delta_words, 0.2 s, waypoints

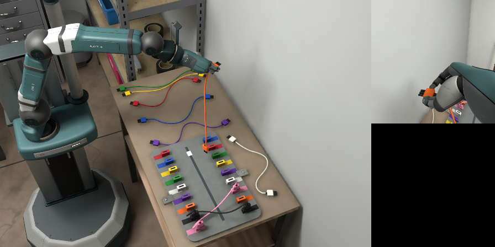R 92 971 1082, 57 64 52, 67 0 -74, 11, tips 16 29 124, 15 64 125, 6 45 62. Base. Camera 1434, 0 76 65, 100 0 0

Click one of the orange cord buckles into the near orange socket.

R away 1 tipaway 0 close 11t501513497i502487496m500500500 B546500500
